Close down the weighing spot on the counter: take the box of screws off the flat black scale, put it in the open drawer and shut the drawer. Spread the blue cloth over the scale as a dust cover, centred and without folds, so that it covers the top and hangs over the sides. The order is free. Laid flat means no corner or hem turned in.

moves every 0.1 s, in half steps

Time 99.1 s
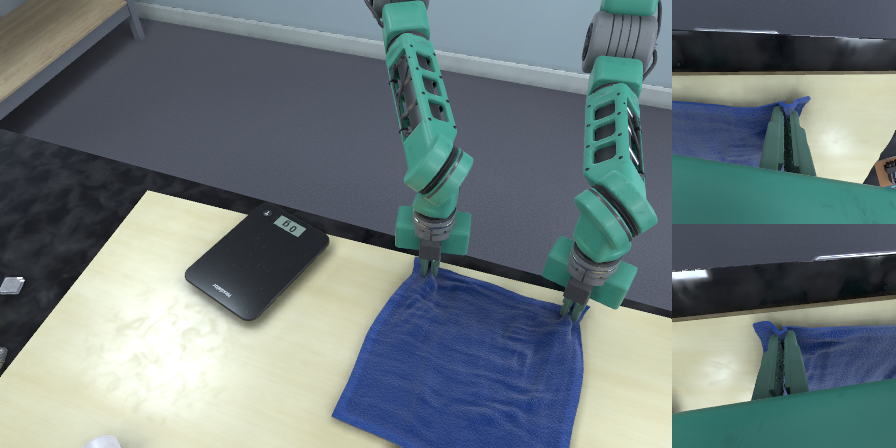C548 R527701400500600500598500479005e519617492 L579702376499600499581500441005e609636467

R491408480487500505500 L490406478489500505500
R485388467483500506500 L485388467483500508500
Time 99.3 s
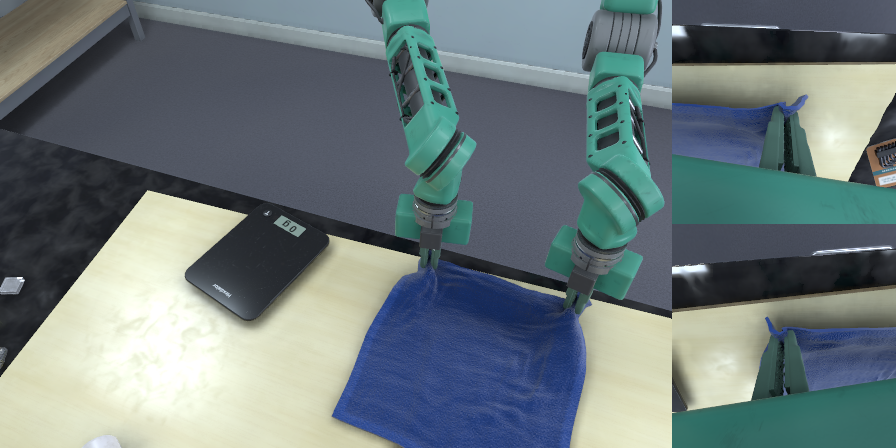C548 R526693398498600495598501479005e519617494 L579693374498600495581499441005e609636467

R482388459482500509500 L482388459480500509500
R477390450478500512500 L479390450478500510500
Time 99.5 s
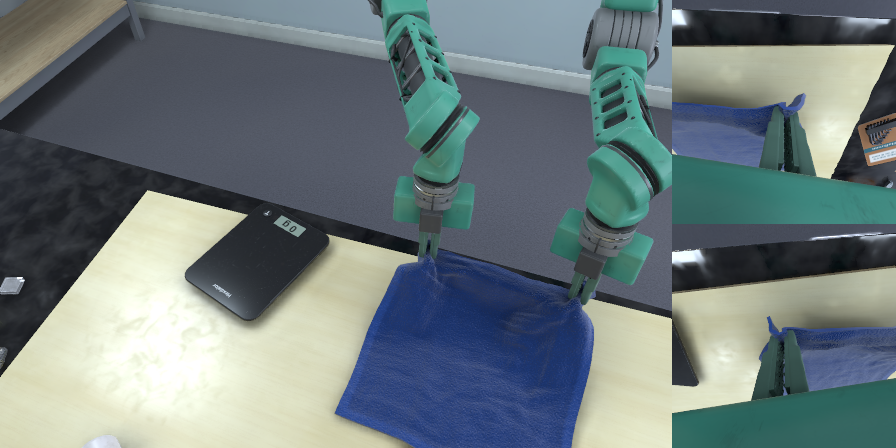C548 R524682394496599489598502479005e519617495 L577683371495599489581498441005e609635467

R473390443476500512500 L476390444476500510500
R472392439474500513500 L474390438474500511500
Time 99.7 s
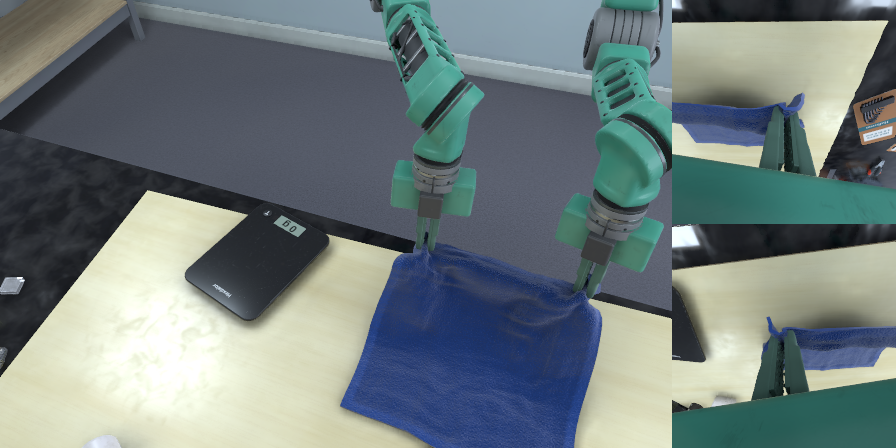C548 R522672389492598481598504479005e519615495 L575672366491598481581496442005e608634465

R472392437472500513500 L472392439472500511500
R472396439472500513500 L472394439472500511500
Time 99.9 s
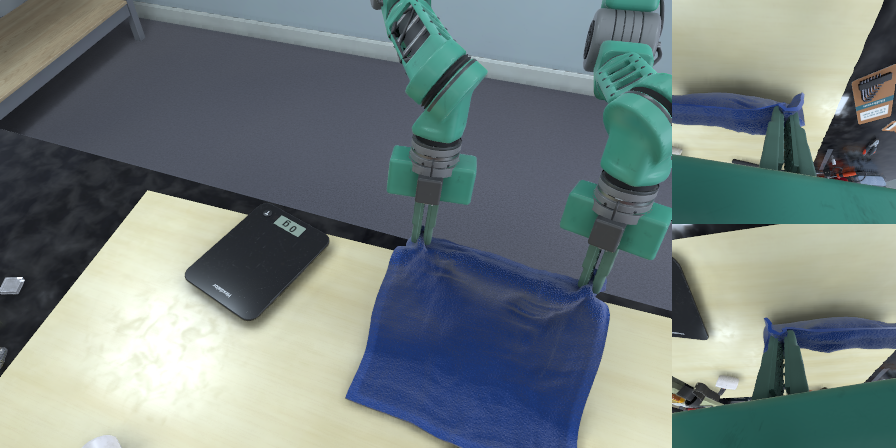C548 R519662383488596473597506478005e519613494 L572662360488595473581494442005e608633462

R475400442474500511500 L476402444474500511500
R481422455482500509500 L481420455480500509500
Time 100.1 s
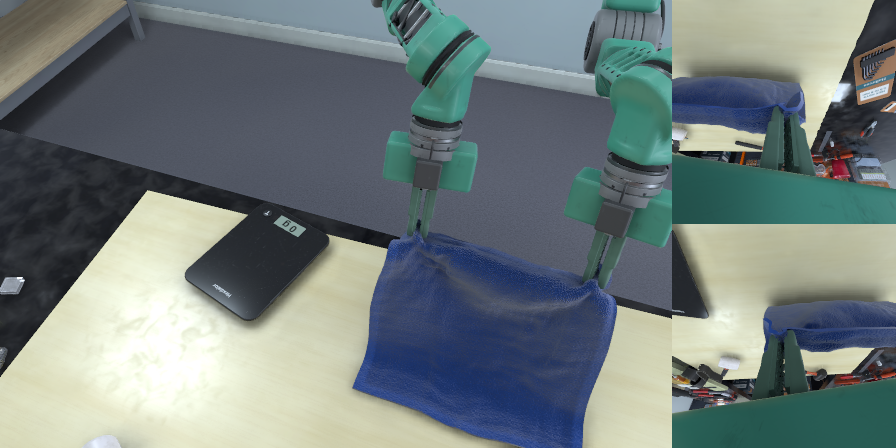C548 R517654379485593467597508478005e519612492 L570654356485593466582492443005e607631459

R486446468487500507500 L486448470485500508500
R492474485493500504500 L492474485
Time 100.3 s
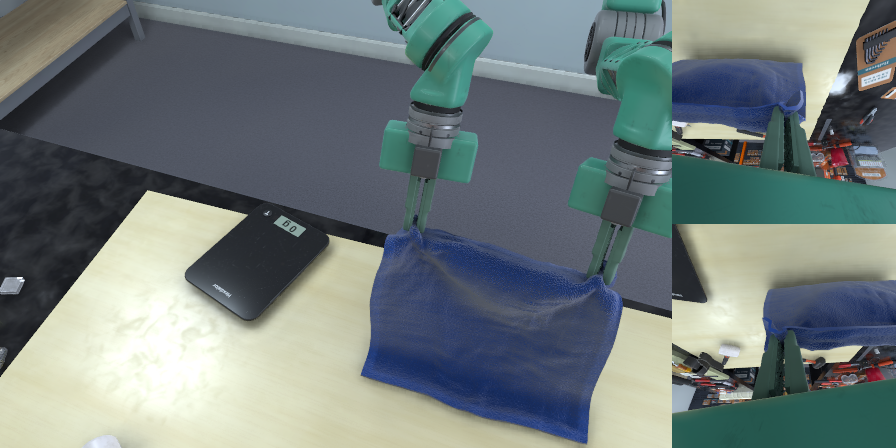C548 R515646374482590461597509477005e519610491 L568646351482590460582491443005e606631457

L499490494
hold
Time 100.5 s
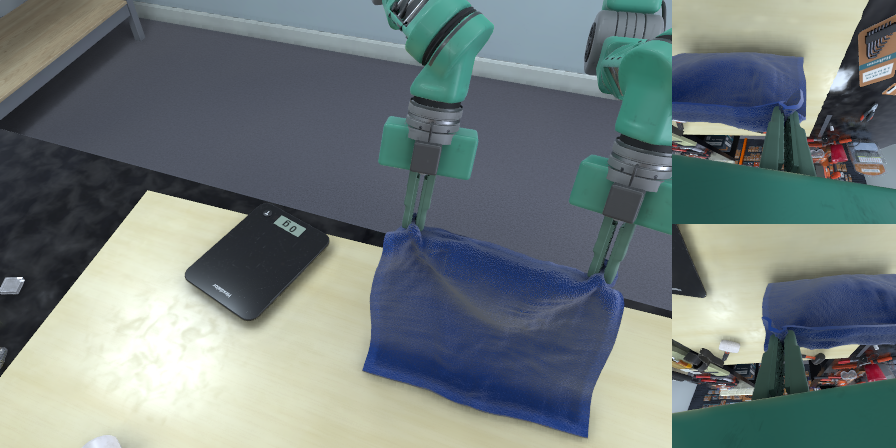C548 R515645373482589459597509477005e519610491 L568645350481589459582491443005e606631457

hold
hold
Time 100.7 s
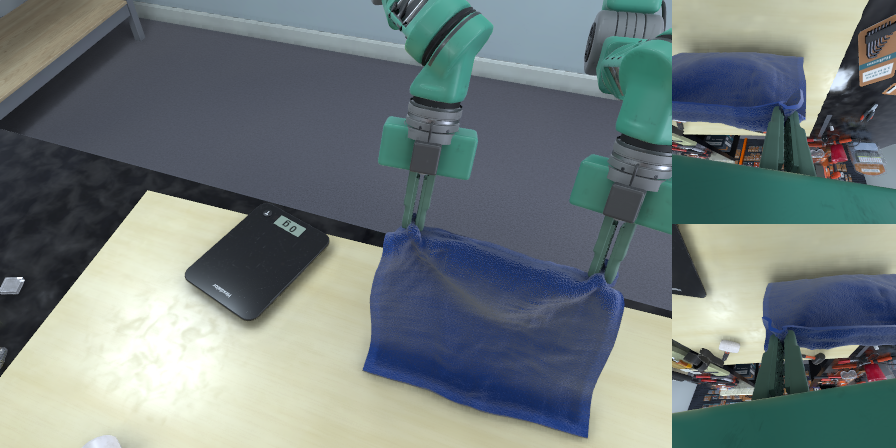C548 R515645373482589459597509477005e519610491 L568645350481589459582491443005e606631457

hold
hold
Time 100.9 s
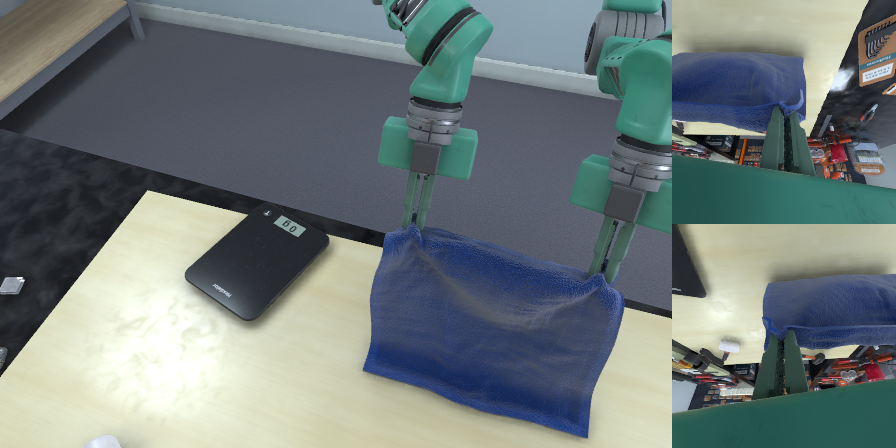C548 R515645373482589459597509477005e519610491 L568645350481589459582491443005e606631457

hold
hold
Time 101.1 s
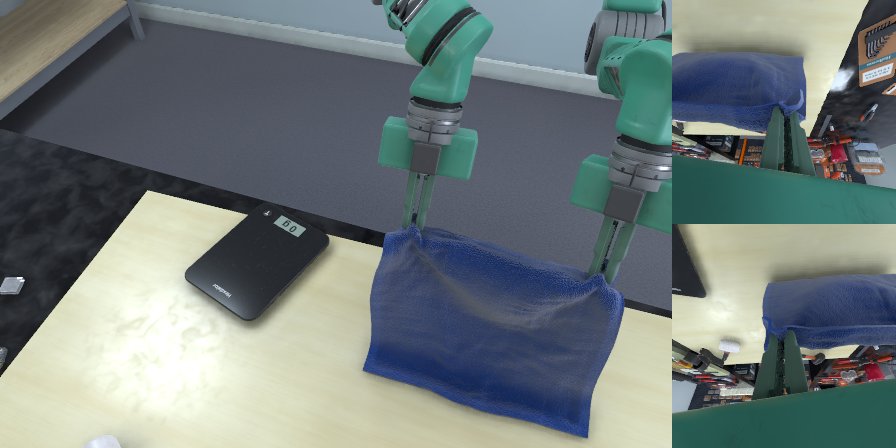C548 R515645373482589459597509477005e519610491 L568645350481589459582491443005e606631457

R486490501 L485490499498502499500
R468476504499502502500 L467478500
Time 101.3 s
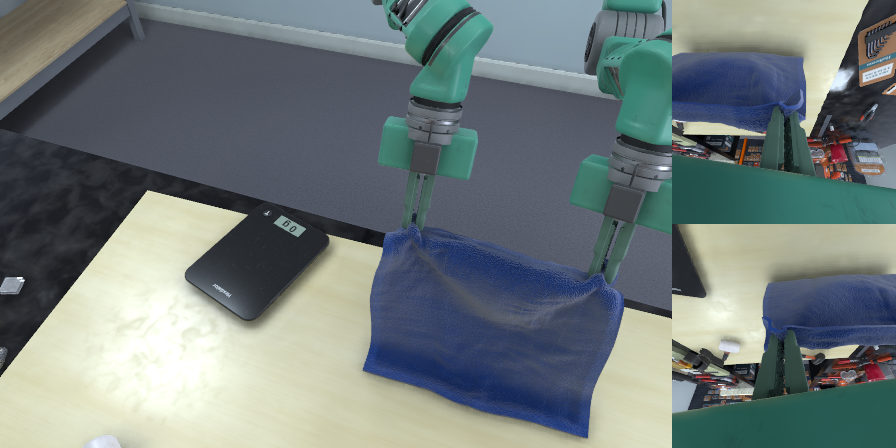C548 R515645374482589459597509477005e519610491 L567645350481589459582491443005e606630457

R442456506497504503500 L438456499496504501500
R424442509495506503500 L418442500495504503500
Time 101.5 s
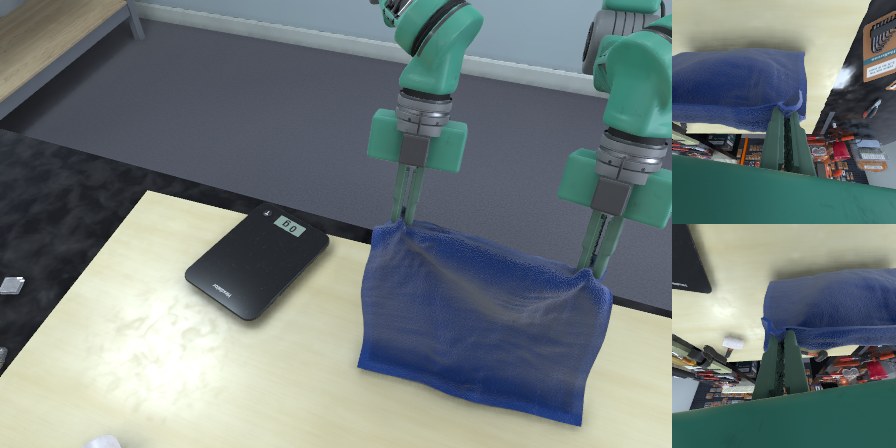C548 R510641374481589458597510476005e518610492 L562641350481589458581490442005e604629455

R410434510495506503500 L403430499493506504500
R404430512495506503500e468482506 L397430501493506504500e474486480
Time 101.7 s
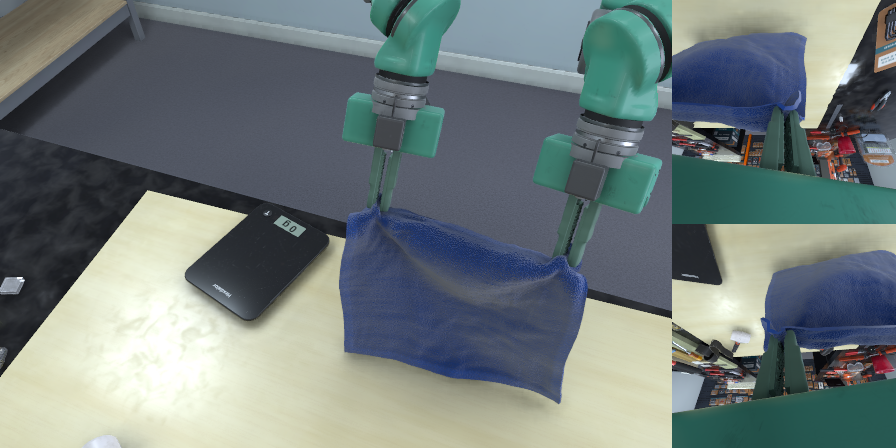C548 R502635375479588457596510474005e515609492 L553635350479587456580490441005e601627452

R398434513495506503500e480486503 L393432500493506504500e453468466
R396440513495506503500 L389440501495506503500
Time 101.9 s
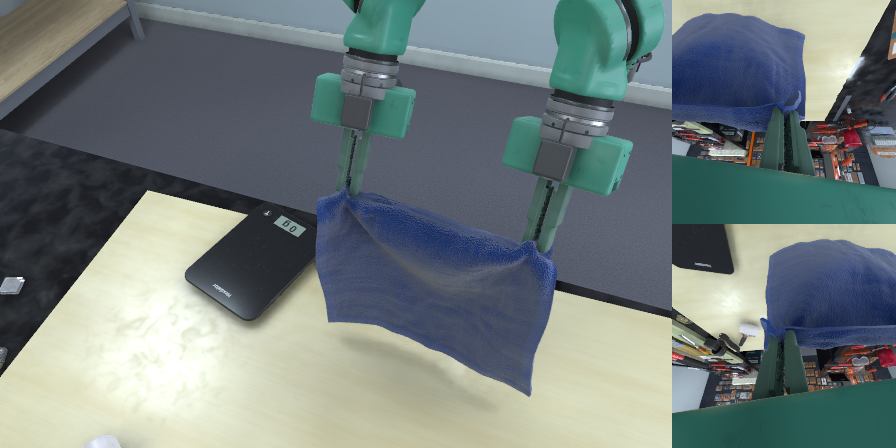C548 R492628376477587455595511472005e512607492 L543628350477586454579489440005e596625449

R392454512495506503500 L385450502495506503500
R388460513493508504500 L381460503493508504500
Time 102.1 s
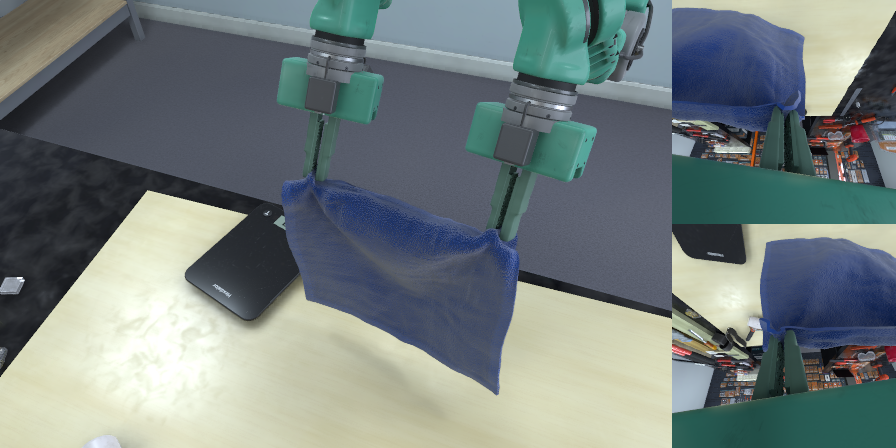C548 R482623377475586454595511470005e508607492 L532623350475585454578489439005e591621446

R384474514493508504500 L379474503493508504500
R385484516493508504500 L375484502493508504500
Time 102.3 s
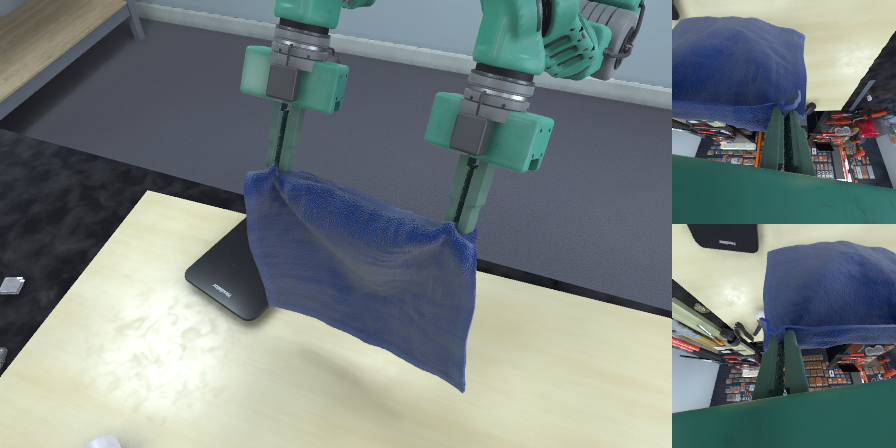C548 R471620379473584453594511467005e505607493 L521620351473584452577488437005e586619444

R382494515493506506500 L373494503493508506500
R380498515493506506500e462496512 L373498503493508506500e468488496
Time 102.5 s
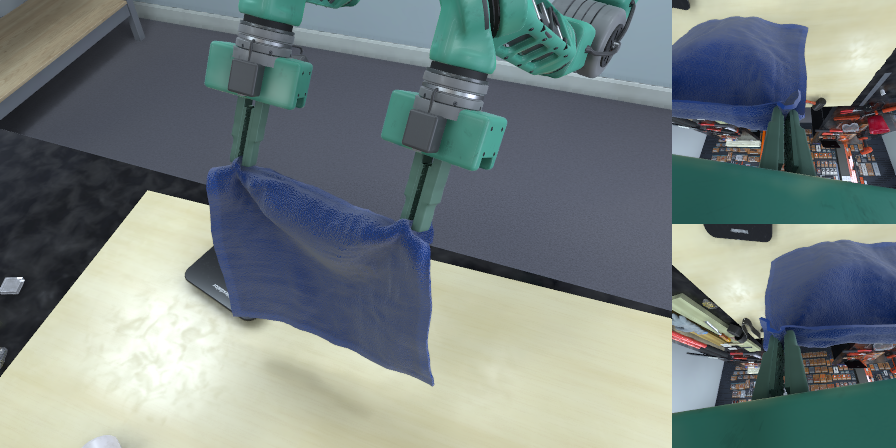C548 R460619380471583452593512465005e501607494 L509619351471583451575488435005e581616443

R380502515493508506500 L375502504493508506500e444472491
R380502515493508504500 L375502502493508504500
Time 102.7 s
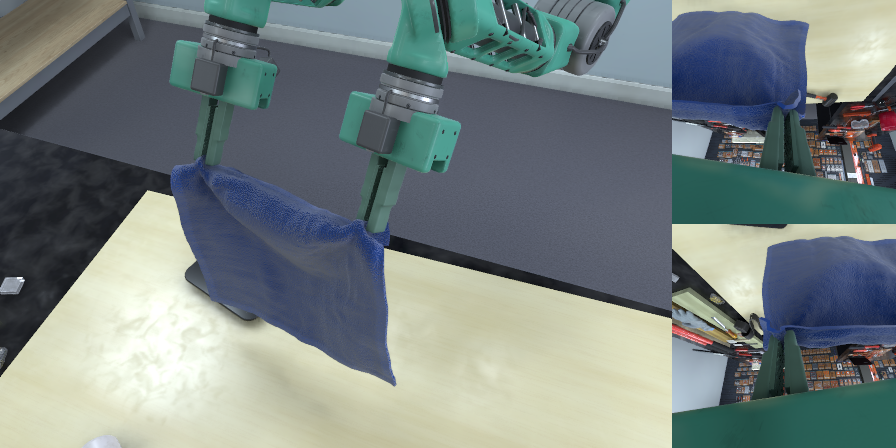C548 R449620382469581451592513463005e497606495 L497620352468581450574488434005e576614442

R382502515495508503500 L373500503493506504500
R380500515495508503500 L373500503493508504500
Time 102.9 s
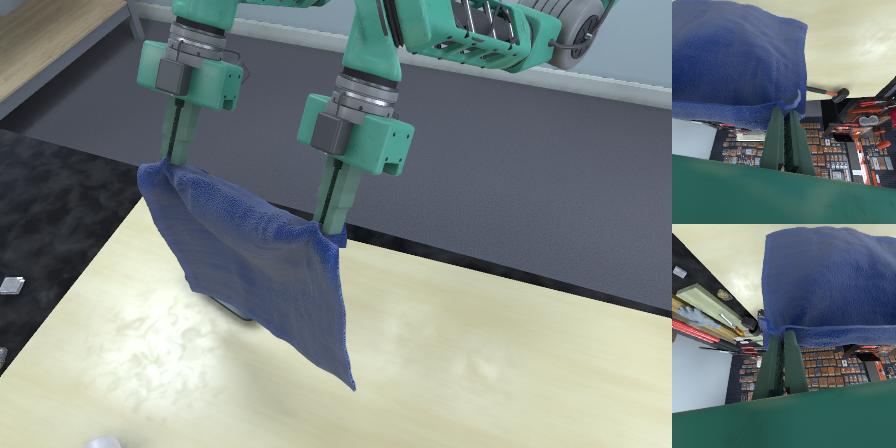C548 R437620383467580450591513460005e493606495 L485620352467580449573487432005e570610441

R381500517493508506500 L373500503493508506500
R383502517493506506500 L375504502493508506500
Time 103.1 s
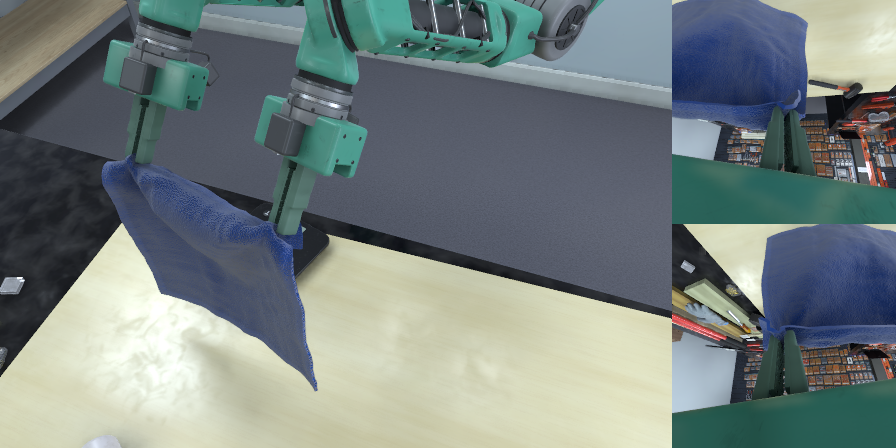C548 R426620385464578449589513457005e489605495 L473620352465578449571487431005e564605440

R386512522495506503500 L379512510495508503500
R399526531498506500500 L389526519498508500500
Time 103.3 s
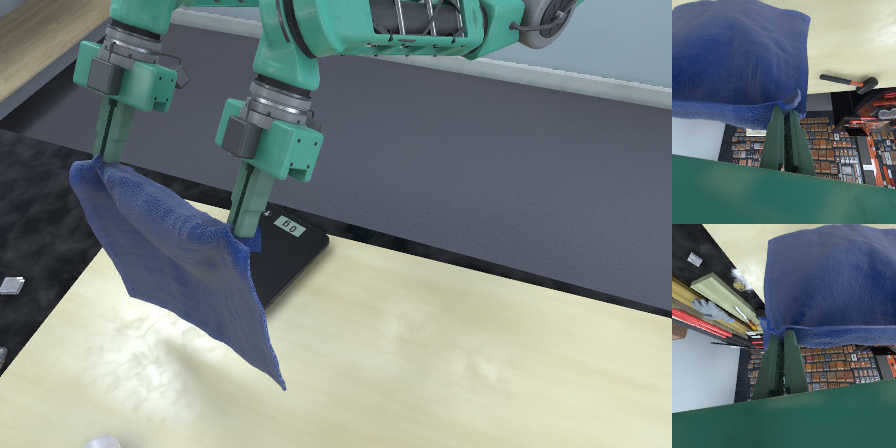C548 R415620387462577449589514456005e485604495 L461620353463577448570487430005e558599440

R434554549503506497500 L429554538503506497500
R481580564510504491500 L477582555511504493500
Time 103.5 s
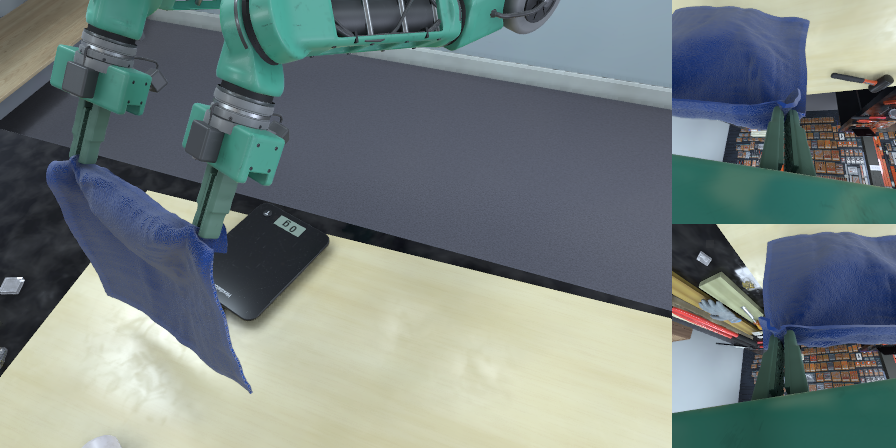C548 R408623389462577449588514454005e482605497 L454622355462577449568486428005e554594440

R524600572516502488500 L523602566516502488500
R545602571517502487500 L544604569517502487500
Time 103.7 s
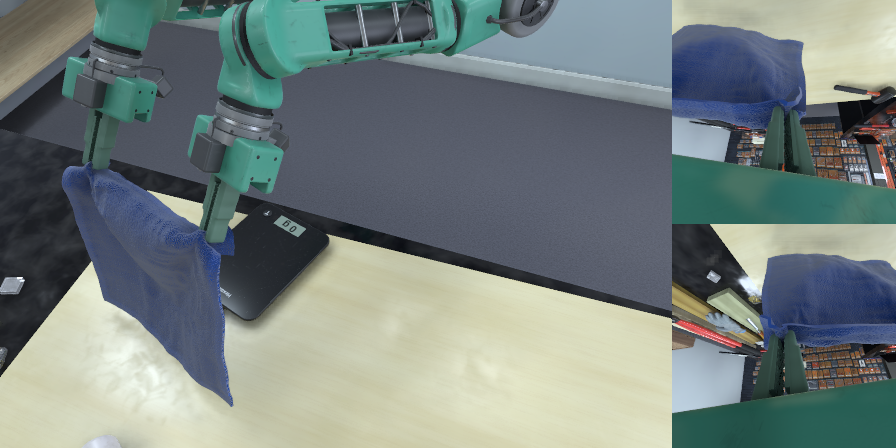C548 R408634397464581454588512454005e483609501 L454633362464581453567488427005e555598442

R552596569519502487500 L552598569517500485500
R555596571519500485500 L557598570519500485500
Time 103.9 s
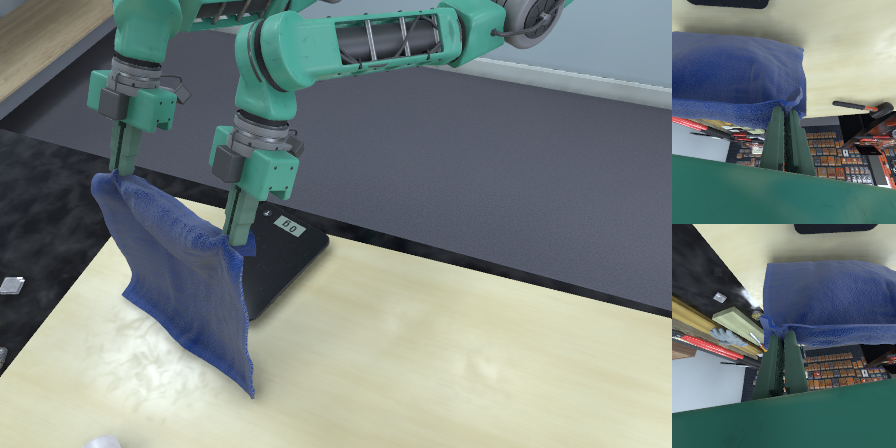C548 R413643404468585459588511454005e486614505 L459643369468585458566489426005e558604445

R558596574521500485500 L557596572521500485500
R556594575521500485500 L558594574521500485500
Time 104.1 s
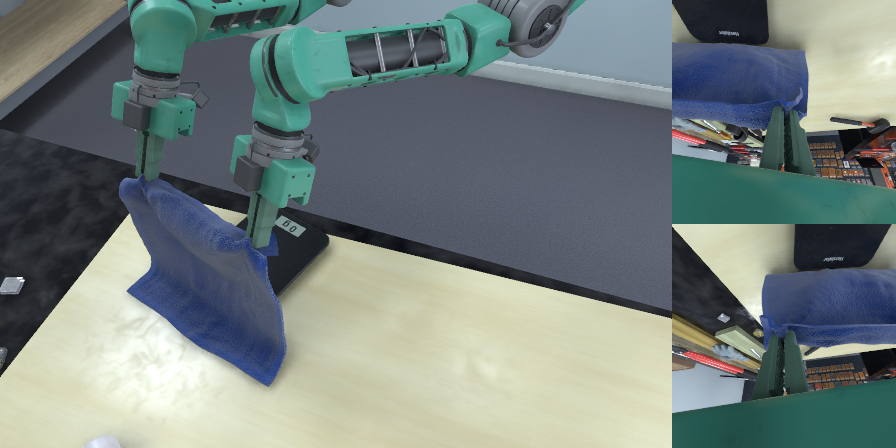C548 R418652411472589464589510455005e489617509 L464652375472589464566490425005e561610448

R558590574523500484500 L558594576522500482500
R558592576522500482500 L558592576522500482500
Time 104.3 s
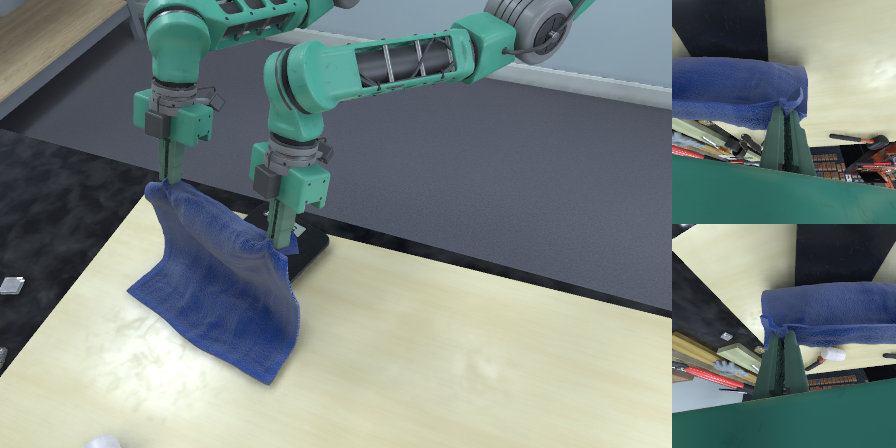C548 R424660418477593470589508455005e492620513 L469661383477592470566492425005e564614451

R559592578522500482500 L558592574522500482500
R560590576520500483500 L560592574523500484500
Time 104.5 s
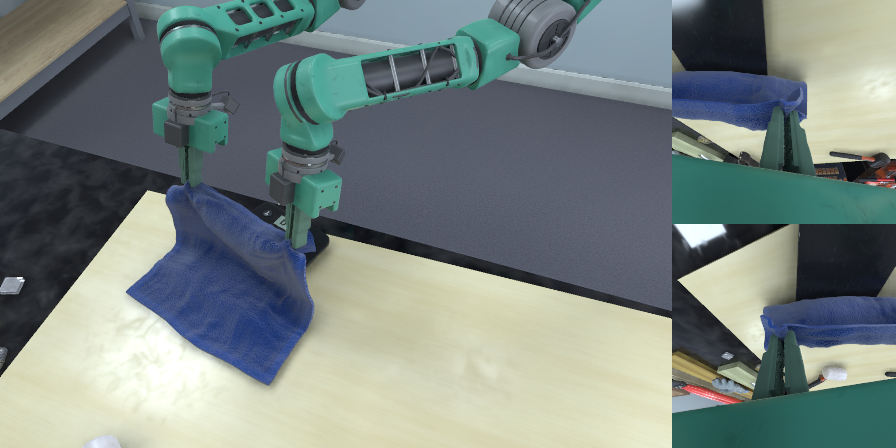C548 R428667423481595476589507456005e495623516 L473667388481595475565493425005e567618453

R560588576521500485500 L560590576523500484500
R558586574521500485500 L558586574521500485500
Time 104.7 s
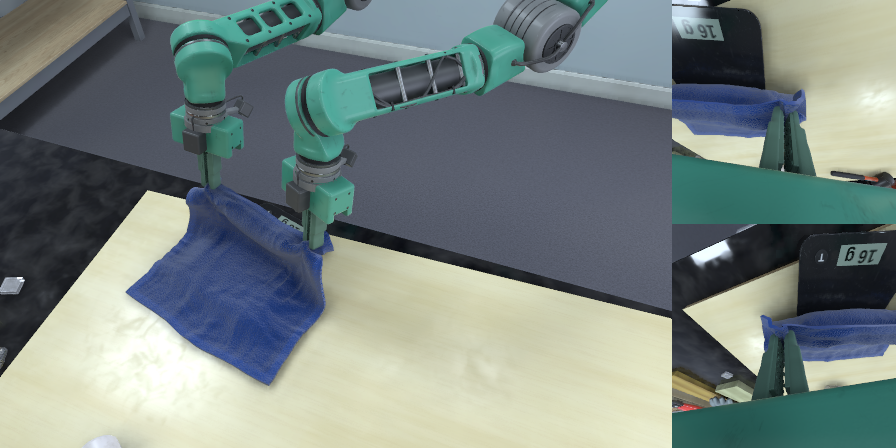C548 R435678432487598484590504456005e497625520 L481678397487598484565496424005e570621455

R555578573521500485500 L555578573519500485500
R552570569519500485500 L552572569517500485500
